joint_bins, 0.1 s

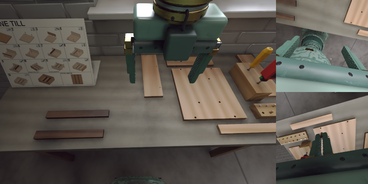R joints 55 93 -24 131 152 -129 87, 333 -391 262, 0 0 -100, -1 100 0, 6. L joints 135 5 -91 103 155 -102 128, 345 -50 331, 0 0 -100, 0 -100 0, 110. Torso joints 258. Base. Head 0 55. Camera 172 0 522, 57 0 -82, 0 -100 0

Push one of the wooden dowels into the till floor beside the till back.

128 127 128 128 128 127 129 0 128 128 128 128 128 128 128 255 128 131 127 128 128 128
